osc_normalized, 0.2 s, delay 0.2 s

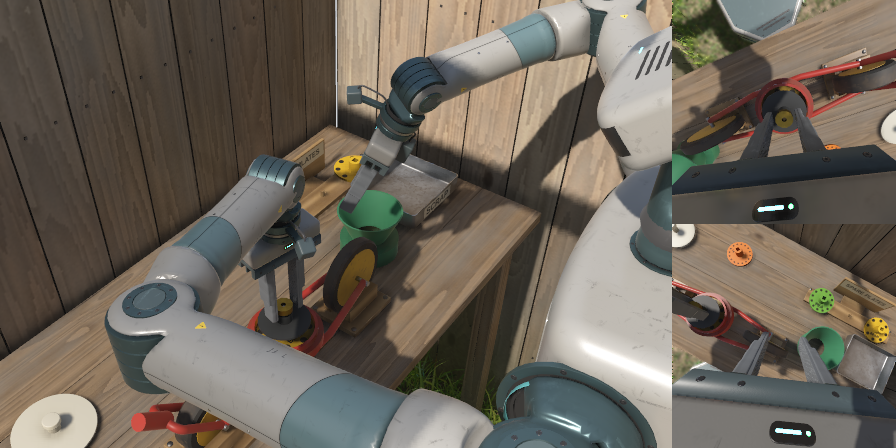R 583 -341 244, 38 10 -92, 25 -97 0, 56. L 580 -110 164, 0 0 -100, 31 95 0, 40. Base. Camera 44 583 1087, 40 -64 -65, -85 -53 0

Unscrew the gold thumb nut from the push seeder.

[0.000, 0.000, 0.000, 0.000, 0.000, 0.000, 0.13, 0.002, -0.002, -0.001, 0.001, 0.001, -0.032, 1.00, 0.000, 0.000, 0.000]
